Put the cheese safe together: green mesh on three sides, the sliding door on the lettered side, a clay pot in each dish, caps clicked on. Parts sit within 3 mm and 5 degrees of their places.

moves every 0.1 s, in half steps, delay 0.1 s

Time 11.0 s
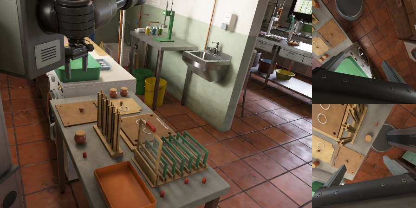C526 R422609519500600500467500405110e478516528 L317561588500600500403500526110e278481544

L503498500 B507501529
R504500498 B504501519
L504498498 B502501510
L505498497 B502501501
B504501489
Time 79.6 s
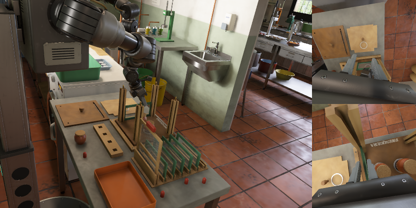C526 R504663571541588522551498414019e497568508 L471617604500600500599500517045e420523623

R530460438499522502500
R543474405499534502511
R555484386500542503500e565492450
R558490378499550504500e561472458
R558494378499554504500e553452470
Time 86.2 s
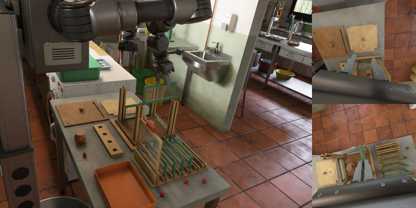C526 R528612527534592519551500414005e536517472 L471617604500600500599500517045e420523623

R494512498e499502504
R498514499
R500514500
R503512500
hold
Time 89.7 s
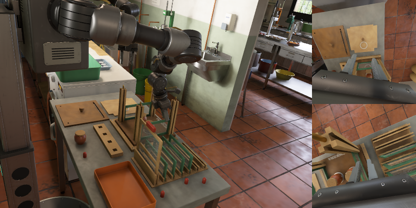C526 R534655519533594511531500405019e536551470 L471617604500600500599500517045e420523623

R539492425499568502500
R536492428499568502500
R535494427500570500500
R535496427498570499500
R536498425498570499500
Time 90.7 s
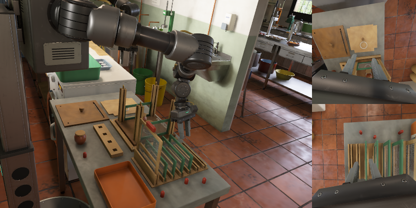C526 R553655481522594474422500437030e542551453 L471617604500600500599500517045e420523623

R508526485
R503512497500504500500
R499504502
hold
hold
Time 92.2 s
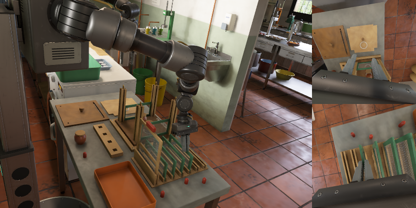C526 R555668477517594471413500450005e539561454 L471617604500600500599500517045e420523623

hold
R501474498
R497446500
R480416514e517440496
R458400530e514420515
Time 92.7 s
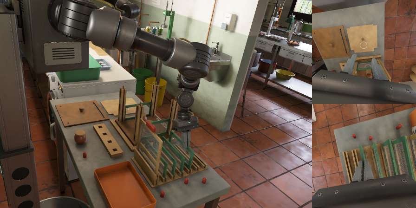C526 R554661477517594471413500450005e540557452 L471617604500600500599500517045e420523623

R438392547502498501500e507402541
R423396558e495398560
R413404562e483402578
R411410563e473406583
R411410563500500503500e462404583
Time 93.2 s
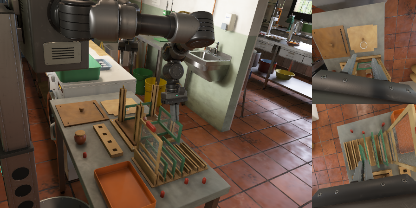C526 R537635490517595473414501449005e541534463 L471617604500600500599500517045e420523623

R409410564e456412578
R407410564e445404575
R407412564500500503500e438410571
R407412567502500501500e436420564
R405416569503500503500e426418560
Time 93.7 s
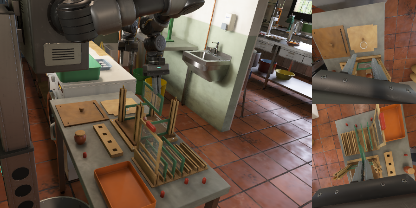C526 R514613506516595473414501449005e528511482 L471617604500600500599500517045e420523623

R405434569e422434562
R409454564e426460560
R430496550
R458532530
R483538514
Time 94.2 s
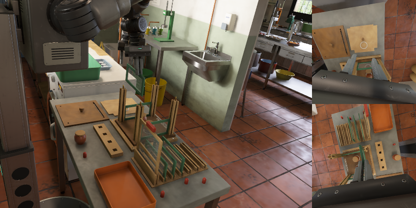C526 R492602521516595474414500449005e511498497 L471617604500600500599500517045e420523623

R497524503
R501510498502498501500
hold
hold
hold
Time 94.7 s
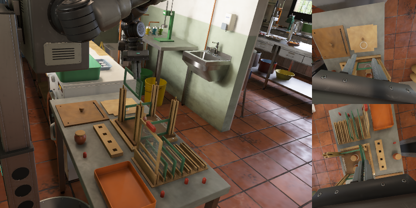C526 R491607522515596475414500448005e510503500 L471617604500600500599500517045e420523623

hold
R502516501
R500532503
R499534502
R499524502
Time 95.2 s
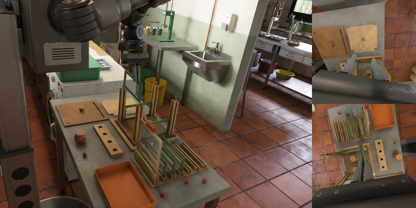C526 R491611522515596475414500448005e510506501 L471617604500600500599500517045e420523623

R500516497
R502510494
R502510494
R501514498
R499514502
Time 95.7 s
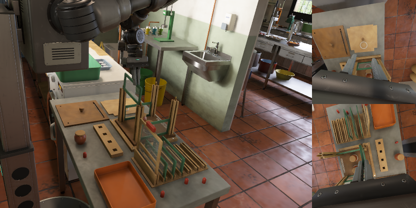C526 R492615522515596475414500448005e511509502 L471617604500600500599500517045e420523623

R497512503
hold
hold
hold
R499526502497502497500
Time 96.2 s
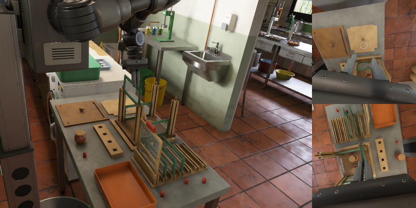C526 R491617522515596475414500448005e511512503 L471617604500600500599500517045e420523623

R498554506493502496500
R498578506493500496500e471566536
R498590506e490582521
R499596502e502594510
R500598497e499596504
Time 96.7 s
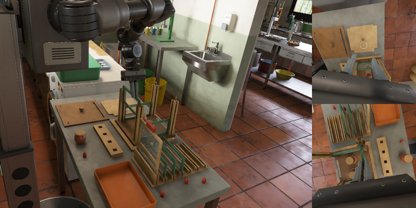C526 R491634524517594470414500449005e507525509 L471618604500600500599500517045e420523623

R503598497e498598496
R501596498e491598498
R500590500e490586494
R499574502e489576491
R500550500e494556489
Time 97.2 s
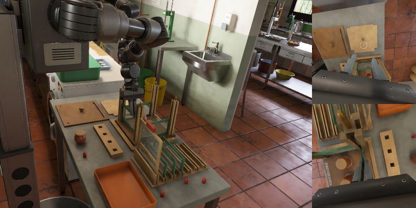C526 R491658523517594471414500449005e505549509 L471617604500600500599500517045e420523623

R498526499e495530493
R500510497e498508499
hold
hold
hold
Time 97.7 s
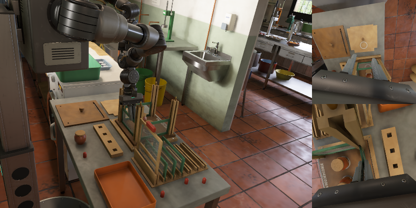C526 R491663523518594471414500449005e504557507 L471617604500600500599500517045e420523623

hold
R500500500
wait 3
R500500500500500500514
hold
hold
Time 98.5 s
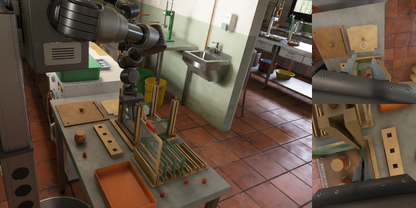C526 R491663523517594471414500449005e504557507 L471617604500600500599500517045e420523623

hold
R500488500 L499510502
R498462499502500501500 L496540505
R501428498504498501500 L491576508
R504398495507496504500 L488608511
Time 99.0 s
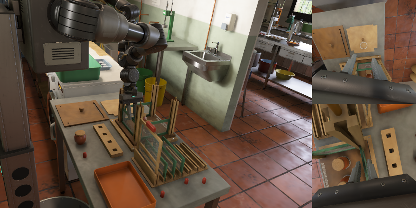C526 R491660523517594471414500449019e505554507 L471621604500600500599500517045e420525623

R509378489509496505511e551388475 L487628512
R514372478509494508500e552368465 L488636511
R521380460511494509500e559376442 L488634511501502498500
R534394437512492511500 L489636509
R547418416514492512500 L492628506501502498500e512586474
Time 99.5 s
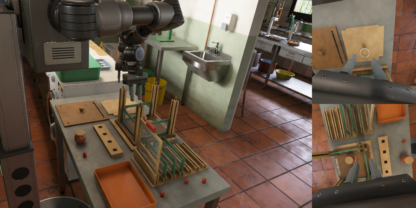C526 R494631519514597480417501445030e519527499 L468652607499600500599501516045e422546622

R558446400514492512500 L497610503e512574471
R564466391512494511500 L499584502e512558474
R563482388512494511500e573500325 L501548498
R563490385512494511500e560512310 L500520500
R562498387511494509500e538512310 L500506500
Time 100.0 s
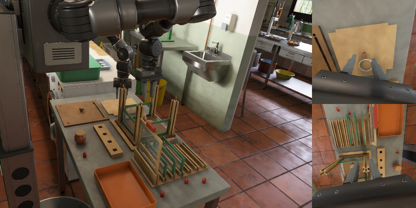C526 R508617494506600493420500439030e539516462 L467677608500600500599500515045e425563615

R555500397508494507500
R542500422505496504500
R527500451503498503500
R513500479
hold
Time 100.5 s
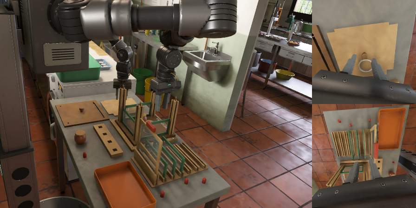C526 R521617471500600500423500436030e544518424 L467678608500600500599500515045e425564615

hold
hold
L501518498
L501538498
L501544498
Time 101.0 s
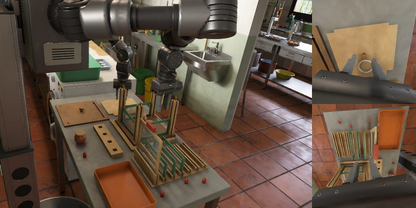C526 R521617471500600500423500436030e544519423 L467679609500600500599500515045e425565614

L502534501500500500460
L502522501500500500460
L500510500500500500460
L500502500501500498472
hold
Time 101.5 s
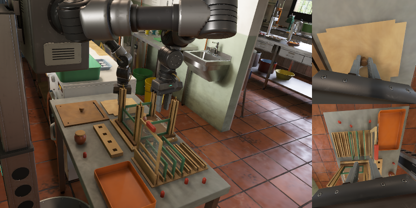C526 R521617471500600500423500436030e544519423 L467687608500600500599500515020e426571610

hold
hold
hold
L500470500500506500500
L500436500500512500500
L503398500500520497500
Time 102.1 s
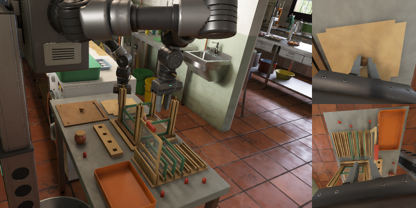C526 R521617471500600500423500436030e544519423 L467686608500600501599500514019e426570611

L503376497501530498500e490402542
L506368490501538498500e498394533
L511370481500542500500
L518378470500544500500
L526380461501546498500
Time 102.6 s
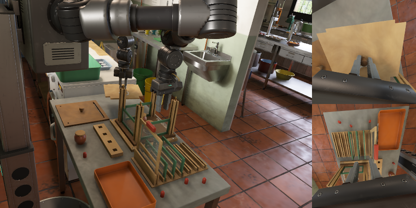C526 R521617471500600500423500436030e544519423 L468656606502600501599498487019e423546621

L533386450501548498500
L539396441501548498500e531422479
L546404429501550498500e545428467
L547416422501550498500e547436461
L555422413500550497500e551440454
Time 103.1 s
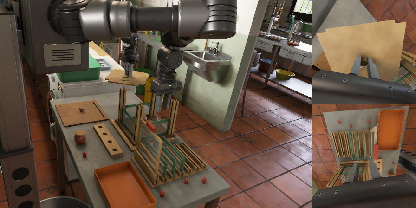C526 R521617471500600500423500436030e544519422 L477628593504600502585497447019e429526618

L555434410500548497500e553454448
L559440405500548497500e558460439
L562452402498546496500e559464432
L564468397498544496500
L565484392500542497500
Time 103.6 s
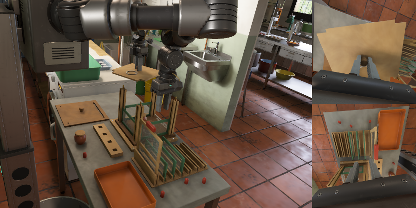C526 R521617471500600500423500436030e544518423 L492612570507600499554496416019e444514603

L562510395498540499500
L558536407498536499500
L538558438498528496500
L520566465498520496500
L505550491498512499500
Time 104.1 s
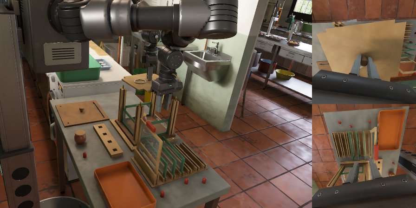C526 R521617471500600500423500436030e544518423 L507617546508600496523494403019e459518583

L500524500
L499506504
hold
hold
hold
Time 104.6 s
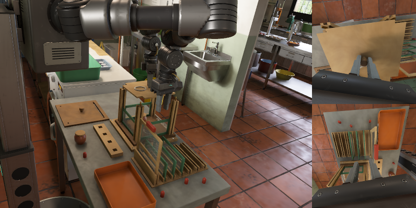C526 R521617471500600500423500436030e544518423 L507624544508600495517493402019e461524582

hold
L501506498
L505514497
L504520495
L501520496
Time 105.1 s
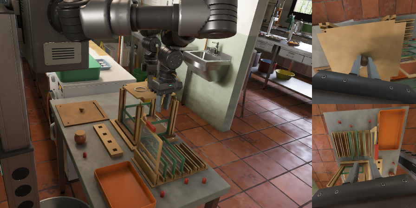C526 R521617471500600500423500436030e544518423 L508625544508600495518494402019e461525581

L497516497
L493510496
L493510496e502500494
L496512499e502504494
L500510506
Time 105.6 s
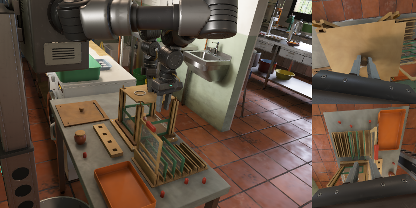C526 R521617471500600500423500436030e544518423 L508630543508600495518493402019e462528580

R500500500 L504504511
L502506510
L499512504
L494510498
L493504496
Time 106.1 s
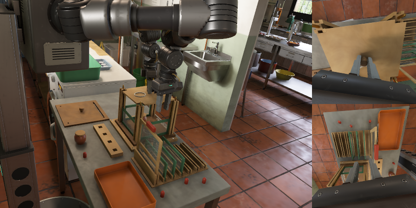C526 R521617471500600500423500436030e544519423 L508633545508600495518493402019e462529580

L495504496
L497510497
L501512498
L503510500
hold
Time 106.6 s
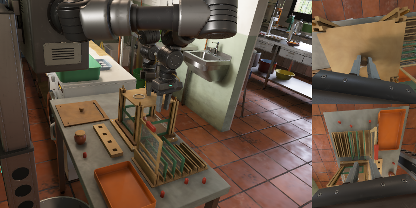C526 R521617471500600500423500436030e544519423 L507635544508600495518494402019e462531580

hold
hold
L500498500
L500502500
L501520498503500505500
L501544498508500509500
